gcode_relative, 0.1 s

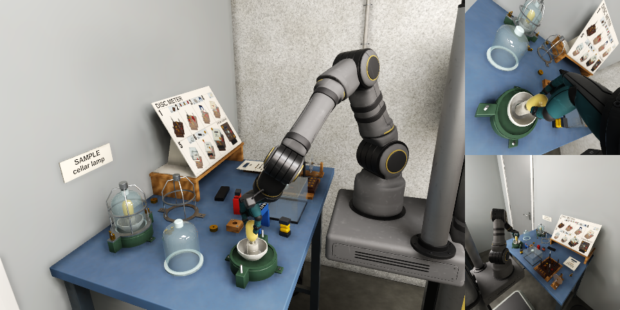R 337 289 113, 0 2 -100, 82 -58 -1, 14, tips 12 22 104, 12 59 105, 5 38 52. Base. Camera 89 897 532, 40 -85 -33, -91 -40 -6

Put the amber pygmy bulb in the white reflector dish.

G91 G1 X0.4 Y-0.1 Z-0.1 A-0.1 B0.4 C-12.0 S0.0
